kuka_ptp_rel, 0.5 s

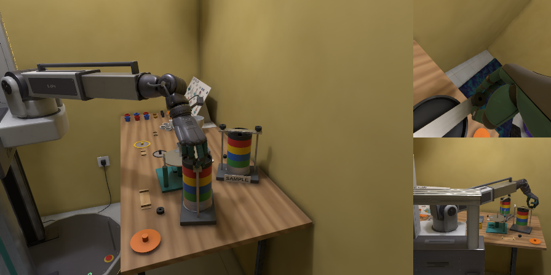R joints 54 94 211 -21 -64 38, 481 -663 1018, 1 1 -100, 5 -100 -1, 26, tips 15 27 122, 24 68 123, 6 68 123, -8 32 78, -18 32 69. Torso joints 672. Base. Camera 204 -1240 1376, 43 80 -40, 88 -47 0

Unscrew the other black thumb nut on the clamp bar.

PTP_REL {A1 -1.38, A2 -0.06, A3 11.5, A4 -5.12, A5 -4.99, A6 10.97}
GRIP(5.9)
SET_thumb({thumb_x 1.5, thumb_y 11.6, thumb_z -3.6})
SET_index({index_x -0.5, index_y -4.2, index_z -1.2})
SET_middle({middle_x 0.0, middle_y -5.3, middle_z -1.8})
SET_ring({ring_x 0.0, ring_y -0.9, ring_z -3.6})
SET_little({little_x 1.3, little_y -0.7, little_z -3.6})
